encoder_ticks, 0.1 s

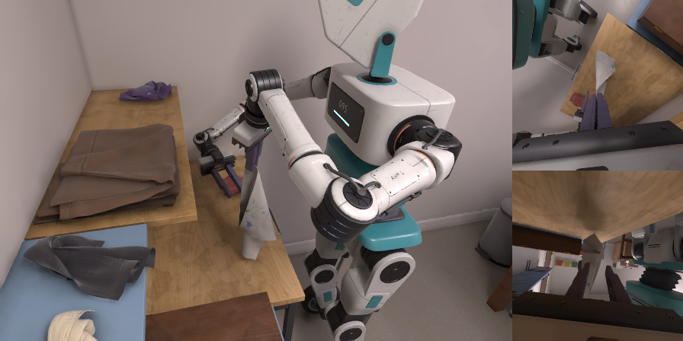R joints 59 44 -85 66 -28 81 67, 423 -118 905, -34 90 -28, -94 -35 0, 38. L joints 91 32 -67 109 -79 92 -148, 401 37 1107, 2 -33 -94, 74 64 -21, 2. Torso joints 402. Base. Camera 546 756 1575, -18 -81 -55, -98 20 3
2718,2547,1079,2794,1734,2964,2813,38,3082,2417,1282,3292,1153,3096,364,2,402,0,0,2048

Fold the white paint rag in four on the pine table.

2718,2547,1079,2795,1734,2964,2813,38,3071,2414,1281,3284,1153,3100,305,5,402,0,0,2048
